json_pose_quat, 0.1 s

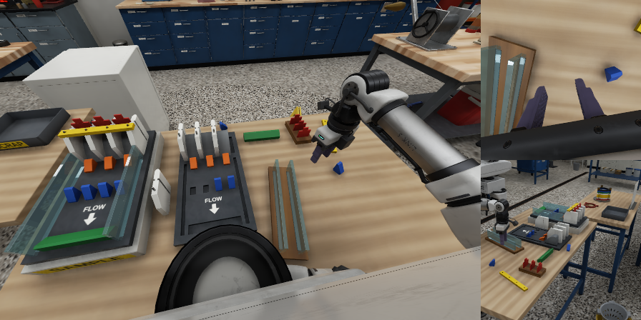R 524 -328 113, 1 1 -100, 30 -95 -1, 42. Base. Head -10 52. Camera 244 -14 509, 61 -11 -78, -18 -98 0
{"arm": {"position": [0.524, -0.328, 0.113], "rotation": [0.003, -0.988, -0.153, -0.004], "gripper": 0.042}, "base": [0.000, 0.000, 0.000], "head": [-0.182, 0.899]}

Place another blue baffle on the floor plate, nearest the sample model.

{"arm": {"position": [0.523, -0.387, 0.107], "rotation": [-0.001, -0.983, -0.183, -0.002]}}
